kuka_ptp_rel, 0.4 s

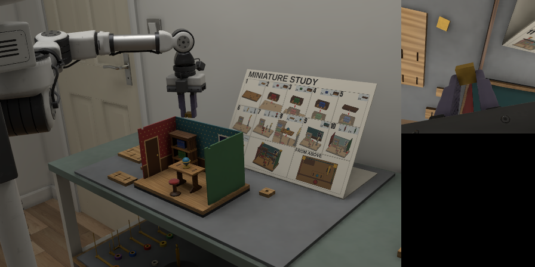R joints -57 102 92 96 79 87 -63, 768 86 163, 1 0 -100, 43 -90 0, 24. Torso joints 664. Base. Camera -101 -873 543, 65 68 -33, 71 -71 -7

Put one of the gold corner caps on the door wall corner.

PTP_REL {A1 -6.94, A2 3.23, A3 -8.25, A4 13.60, A5 -4.98, A6 3.56, A7 11.47}
GRIP(0.0)
